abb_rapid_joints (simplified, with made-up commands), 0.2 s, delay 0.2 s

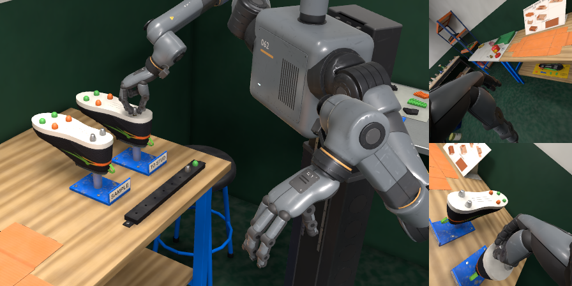R joints 101 139 -128 139 -135 50 -111, 350 -408 203, 1 0 -100, 84 -54 0, 9, tips 17 33 123, 24 57 124, 6 59 125, -14 43 56. L joints -6 50 42 131 64 -102 10, 413 472 382, 0 0 -100, -100 0 0, 96, tips 17 13 122, 29 -106 123, 6 -107 125, -18 -107 121. Torso joints 748. Base. Camera 879 1078 978, -42 -77 -49, -89 45 5
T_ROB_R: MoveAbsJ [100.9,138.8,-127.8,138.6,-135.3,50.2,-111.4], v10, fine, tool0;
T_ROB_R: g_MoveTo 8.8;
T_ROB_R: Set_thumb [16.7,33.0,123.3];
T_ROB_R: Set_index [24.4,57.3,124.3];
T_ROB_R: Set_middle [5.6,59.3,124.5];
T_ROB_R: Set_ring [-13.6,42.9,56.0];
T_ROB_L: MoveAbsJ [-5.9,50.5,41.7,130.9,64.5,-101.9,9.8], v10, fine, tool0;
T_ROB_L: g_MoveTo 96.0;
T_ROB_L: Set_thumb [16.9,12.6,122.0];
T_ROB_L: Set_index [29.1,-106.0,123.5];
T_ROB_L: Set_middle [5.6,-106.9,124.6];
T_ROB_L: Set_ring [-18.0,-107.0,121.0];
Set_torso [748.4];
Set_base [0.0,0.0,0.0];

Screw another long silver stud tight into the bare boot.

T_ROB_R: MoveAbsJ [97.7,135.9,-126.3,137.7,-136.5,48.4,-108.0], v80, fine, tool0;
T_ROB_R: g_MoveTo 0.0;
T_ROB_R: Set_thumb [17.8,42.0,121.2];
T_ROB_R: Set_index [24.4,54.0,123.2];
T_ROB_R: Set_middle [5.6,53.9,122.1];
T_ROB_R: Set_ring [-13.5,42.9,55.9];
T_ROB_L: MoveAbsJ [-5.8,50.5,41.6,130.8,64.5,-101.9,9.9], v10, fine, tool0;
